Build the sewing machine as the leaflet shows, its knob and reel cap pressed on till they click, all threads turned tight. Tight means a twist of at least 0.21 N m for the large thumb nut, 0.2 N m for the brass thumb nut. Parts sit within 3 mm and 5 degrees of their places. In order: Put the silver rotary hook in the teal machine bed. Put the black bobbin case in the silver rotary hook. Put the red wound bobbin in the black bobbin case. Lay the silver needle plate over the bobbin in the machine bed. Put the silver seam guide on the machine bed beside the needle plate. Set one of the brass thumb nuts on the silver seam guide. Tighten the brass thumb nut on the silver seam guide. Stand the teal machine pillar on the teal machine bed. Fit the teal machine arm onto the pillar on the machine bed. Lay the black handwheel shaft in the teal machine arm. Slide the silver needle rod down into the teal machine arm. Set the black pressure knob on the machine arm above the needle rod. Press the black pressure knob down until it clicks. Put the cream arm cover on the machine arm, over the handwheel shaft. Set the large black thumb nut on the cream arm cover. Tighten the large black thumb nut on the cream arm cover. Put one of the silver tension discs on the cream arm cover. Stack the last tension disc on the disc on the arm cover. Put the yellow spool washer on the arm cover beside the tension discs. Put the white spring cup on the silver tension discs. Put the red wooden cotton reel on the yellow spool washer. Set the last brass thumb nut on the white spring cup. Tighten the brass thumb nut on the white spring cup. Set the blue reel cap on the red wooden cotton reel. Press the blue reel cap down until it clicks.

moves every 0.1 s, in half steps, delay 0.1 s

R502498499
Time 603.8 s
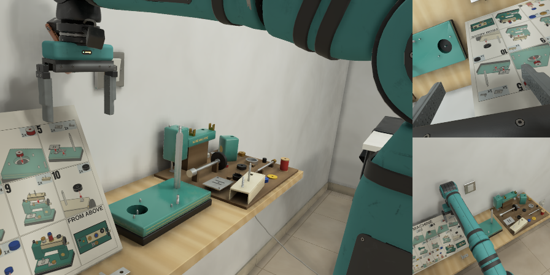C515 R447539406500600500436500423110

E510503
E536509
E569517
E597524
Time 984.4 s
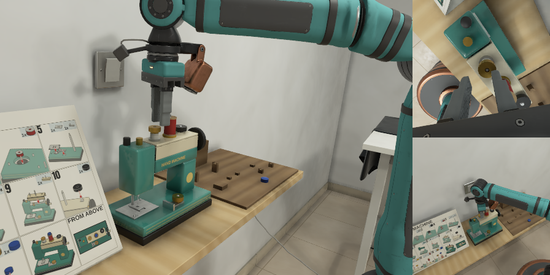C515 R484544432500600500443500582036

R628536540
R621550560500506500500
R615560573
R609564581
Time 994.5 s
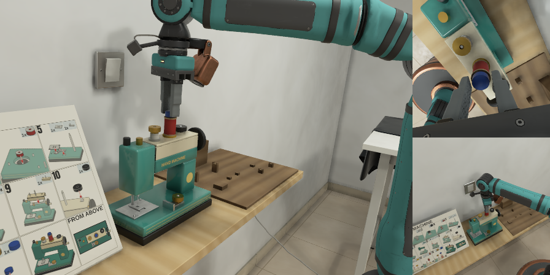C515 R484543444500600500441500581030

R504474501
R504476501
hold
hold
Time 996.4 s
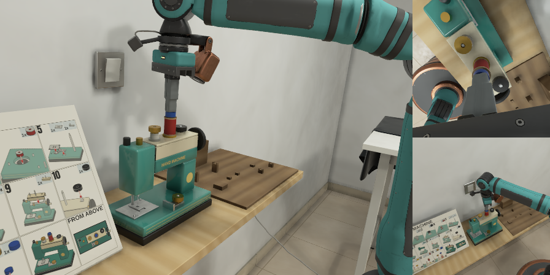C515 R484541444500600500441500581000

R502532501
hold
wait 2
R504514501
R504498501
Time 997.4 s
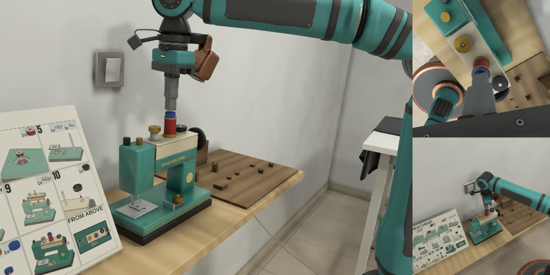C515 R484539444500600500441500581000

hold
hold
hold
R506484499
R508470499
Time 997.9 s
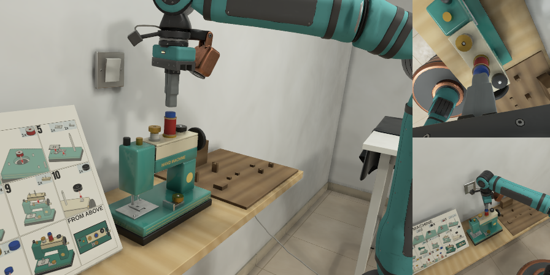C515 R484538444500600500441500581000

R522450496
R538434495499500502540
R559420494499500502540
R574412494502500501540
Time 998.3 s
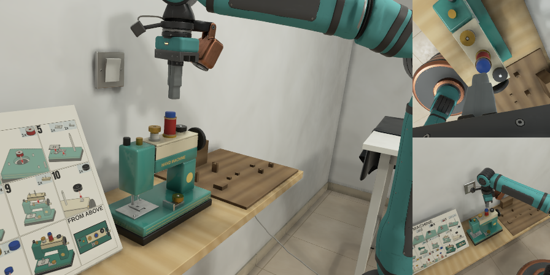C515 R486532444500600500441500581003

R577418492500500500540
R575428493500500500536
R562450493
R548472495
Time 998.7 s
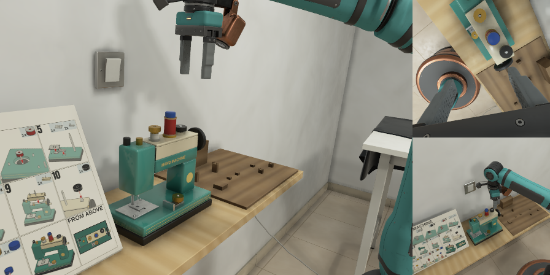C515 R499518442500600500441500581080

R530488497
hold
hold
R504498498
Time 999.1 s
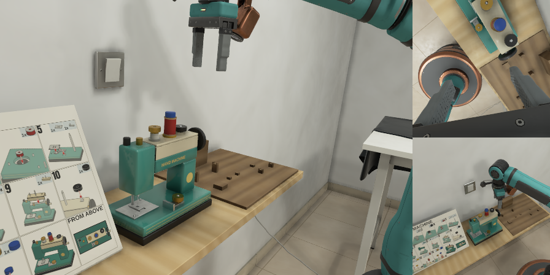C515 R503515442500600500441500581080

hold
hold
hold
hold
hold
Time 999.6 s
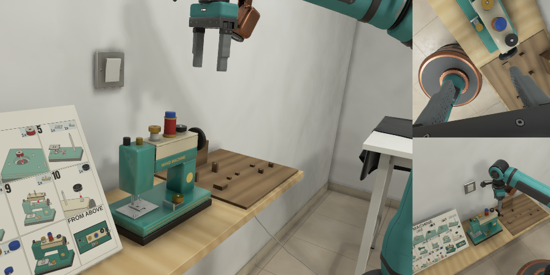C515 R504515442500600500441500581080

hold
hold
hold
hold
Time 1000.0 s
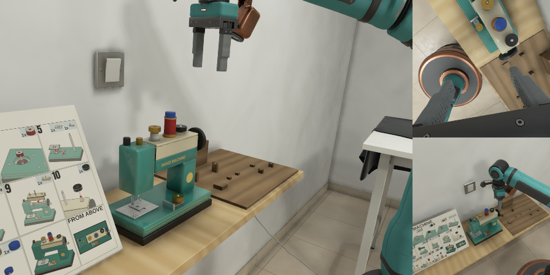C515 R504515442500600500441500581080

hold
hold
hold
hold
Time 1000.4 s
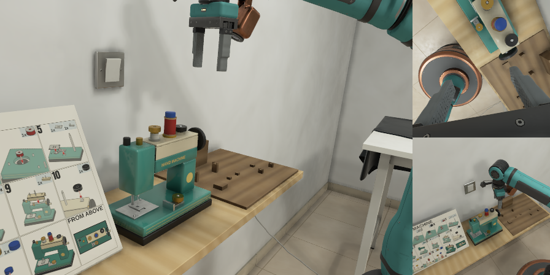C515 R504515442500600500441500581080

done
